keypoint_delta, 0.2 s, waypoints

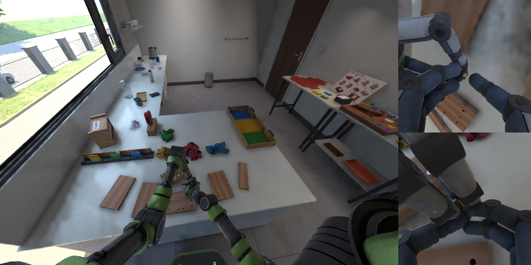R -57 838 404, -16 64 75, 99 15 8, 0, tips 0 -7 129, 12 8 132, -12 5 130. L -61 812 419, 38 83 -41, -37 55 75, 10, tips 0 14 146, 12 -13 147, -12 -13 147. Base. Head -6 43. Camera 1710, 0 69 73, 100 0 0

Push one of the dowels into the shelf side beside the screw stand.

R500499500t500502499i500494496m500500500 L500501499503498496498504505t500495500i500505500m500501500 B500500500
